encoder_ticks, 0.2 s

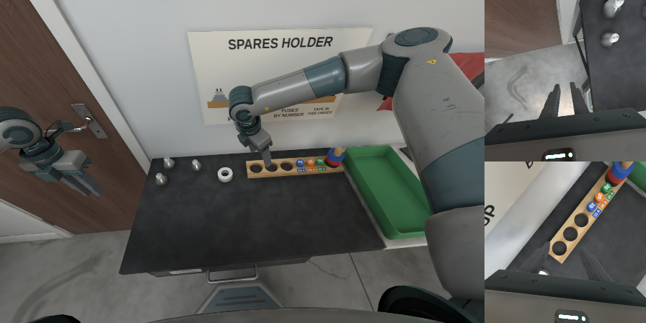R joints 99 19 -111 107 -97 86 -33, 582 -103 910, 16 -27 -95, -86 -51 0, 78. L joints 85 78 -91 120 86 -84 41, 467 446 913, 1 -1 -100, -4 -100 1, 26. Torso joints 702. Base. Head -4 50. Camera 132 -3 1422, 64 -5 -77, -7 -100 0
3172,2263,786,3266,939,3021,1678,78,3011,2933,1012,3419,3023,1091,2510,26,702,0,0,2048,2003,2616

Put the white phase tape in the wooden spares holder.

3148,2192,789,3218,939,3019,1706,78,3009,2933,1012,3419,3022,1092,2510,26,703,0,0,2048,2003,2616
